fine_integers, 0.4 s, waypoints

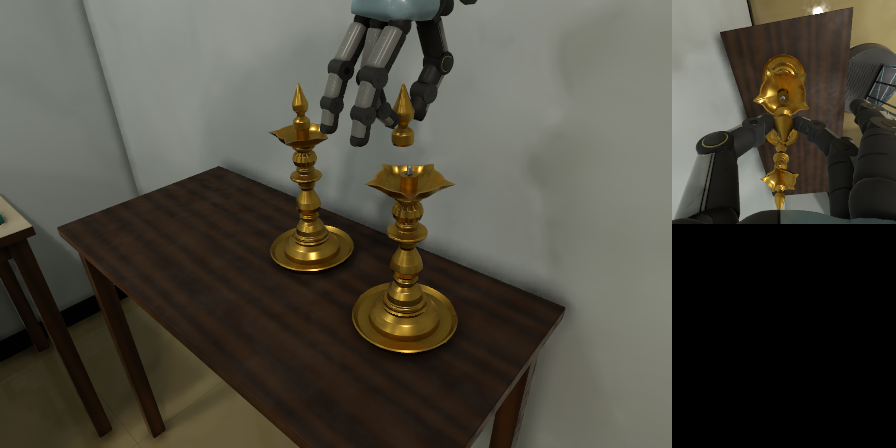R 694 12 351, 0 -1 -100, -99 -12 0, 22, tips 0 -25 175, 30 94 176, 0 20 178, -30 95 176. Camera 346 -462 522, 40 77 -50, 88 -48 -4
69388,1192,35143,23535,-20781,86,2162,0,-2470,17501,3034,9419,17592,0,2022,17768,-3034,9460,17593

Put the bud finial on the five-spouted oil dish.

69573,507,34572,23537,-20782,85,676,0,-1122,16984,3034,9429,17583,0,-201,16815,-3034,9448,17596
